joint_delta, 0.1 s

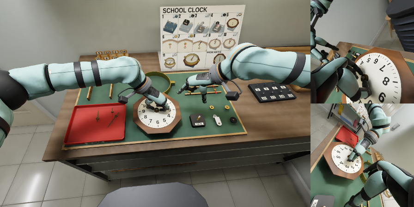R joints 72 79 -65 122 104 -53 13, 447 -169 132, 0 0 -100, 50 87 1, 60, tips 13 -11 103, 13 87 105, 5 36 62. L joints 85 36 -79 92 122 -59 -26, 439 -45 67, 1 0 -100, 27 96 0, 10, tips 14 -23 90, 14 -55 91, 5 -37 60. Torso joints 227. Base. Head -5 46. Camera 148 -8 520, 58 -6 -81, -8 -100 1

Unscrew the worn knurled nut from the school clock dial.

R500501500500500501499499t500501500i500502500m501500500 L495423541367678273273499t500501500i500500500m500500501 B500500500
